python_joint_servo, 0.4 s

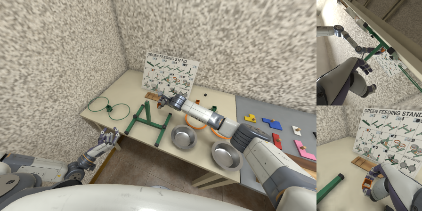R joints 54 17 -75 79 30 -46 82, 632 67 914, 2 52 -86, 100 -3 0, 22, tips 15 26 124, 24 64 125, 6 63 126, -10 41 58, -21 40 52. L joints 46 77 -124 116 -106 -74 57, 373 301 970, 98 13 15, -13 99 -1, 38, tips 15 -20 124, 23 -73 126, 6 -73 125, -10 -40 66, -22 -40 59. Torso joints 791. Base. Head 8 49. Camera 127 10 1499, 65 9 -76, 13 -99 0
right.servo_j([0.949, 0.296, -1.305, 1.375, 0.519, -0.796, 1.436])
right.gripper.move(0.022)
right.move_thumb(0.015, 0.026, 0.124)
right.move_index(0.024, 0.064, 0.125)
right.move_middle(0.006, 0.063, 0.126)
right.move_ring(-0.010, 0.041, 0.058)
right.move_little(-0.021, 0.040, 0.052)
left.servo_j([0.802, 1.351, -2.161, 2.027, -1.854, -1.285, 0.987])
left.gripper.move(0.038)
left.move_thumb(0.015, -0.020, 0.124)
left.move_index(0.023, -0.073, 0.126)
left.move_middle(0.006, -0.073, 0.125)
left.move_ring(-0.010, -0.040, 0.066)
left.move_little(-0.022, -0.040, 0.059)
torso.move(0.791)
base.move(0.000, 0.000, 0.000)
head.move(0.132, 0.861)

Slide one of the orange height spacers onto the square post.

right.servo_j([0.956, 0.298, -1.301, 1.386, 0.527, -0.810, 1.434])
right.gripper.move(0.008)
right.move_thumb(0.016, 0.040, 0.120)
right.move_index(0.023, 0.059, 0.123)
right.move_middle(0.006, 0.055, 0.122)
right.move_ring(-0.010, 0.042, 0.056)
right.move_little(-0.021, 0.041, 0.051)
left.move_thumb(0.015, -0.021, 0.124)
left.move_index(0.023, -0.074, 0.125)
left.move_middle(0.006, -0.074, 0.125)
left.move_little(-0.021, -0.040, 0.059)
